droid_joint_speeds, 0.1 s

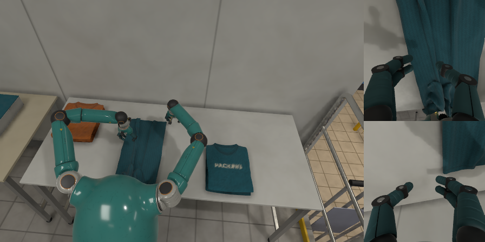R joints 115 53 -77 68 83 -77 -38, 708 -190 102, 33 -1 -94, 17 98 5, 45, tips 0 -32 145, 12 31 146, -12 31 147. L joints 139 58 -100 109 -76 72 -25, 494 79 124, 14 -1 -99, -19 -98 -2, 46, tips 0 32 146, 12 -31 147, -12 -31 146. Torso joints 376. Base. Camera -392 -305 1332, 67 4 -74, 10 -99 4

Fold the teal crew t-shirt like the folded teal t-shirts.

[0.02, -0.19, 0.01, -0.13, -0.04, 0.01, -0.09, 0.64, 0.000, 0.000, 0.000, 0.000, 0.000, 0.000, 0.000, 0.000, 0.000, -0.15, -0.06, -0.03, -0.51, -0.17, 0.01, -0.26, 0.64, 0.000, 0.000, 0.000, 0.000, 0.000, 0.000, 0.000, 0.000, 0.000, 0.000, 0.000, 0.000, 0.00]
